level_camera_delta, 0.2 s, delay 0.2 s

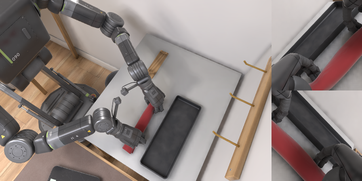R -39 891 215, 2 100 -1, 95 -2 -32, 49, tips 15 15 124, 24 80 125, 6 79 125, -10 40 66, -21 39 60. L 53 891 363, 2 100 -1, -71 2 71, 29, tips 15 -24 124, 23 -68 126, 6 -68 126, -10 -40 66, -21 -39 59. Base. Camera 908, -3 89 45, 100 3 0

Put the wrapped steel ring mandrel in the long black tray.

R500500500500500500487t500508499i500494500m500494500r500500497l500500498 L500500500500500500478t501487498i500512498m500512498r500500499l499500500 B500500500
